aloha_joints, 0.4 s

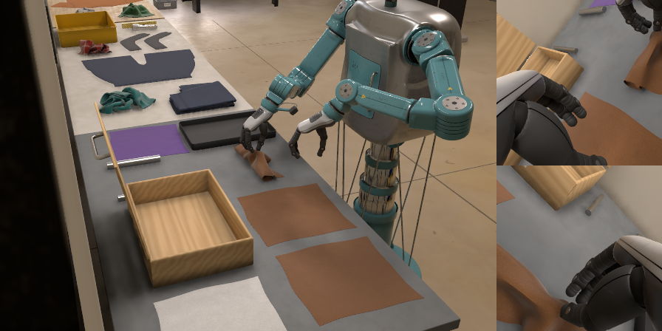R joints 41 5 -51 92 4 -86 48, 511 -7 918, 0 0 -100, 100 6 0, 9, tips 15 35 124, 21 59 126, 4 59 125. L joints 57 66 -63 130 48 -65 46, 429 229 1001, 0 0 -100, -94 33 0, 51, tips 15 -14 124, 21 -80 126, 4 -80 126. Torso joints 371. Base. Camera 1080 1492 1736, -30 -82 -48, -94 34 0
[0.988, 1.153, -1.106, 2.268, 0.831, -1.135, 0.797, 0.53, 0.015, -0.014, 0.124, 0.021, -0.080, 0.126, 0.004, -0.080, 0.126, 0.715, 0.080, -0.885, 1.600, 0.067, -1.502, 0.835, 0.10, 0.015, 0.035, 0.124, 0.021, 0.059, 0.126, 0.004, 0.059, 0.125, 0.371, 0.000, 0.000, 0.000]

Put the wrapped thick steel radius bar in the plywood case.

[0.991, 1.103, -1.114, 2.249, 0.806, -1.159, 0.810, 0.57, 0.015, -0.011, 0.124, 0.021, -0.081, 0.126, 0.004, -0.082, 0.126, 0.718, 0.085, -0.879, 1.614, 0.073, -1.515, 0.830, 0.19, 0.015, 0.031, 0.125, 0.021, 0.063, 0.126, 0.004, 0.062, 0.125, 0.371, 0.000, 0.000, 0.000]
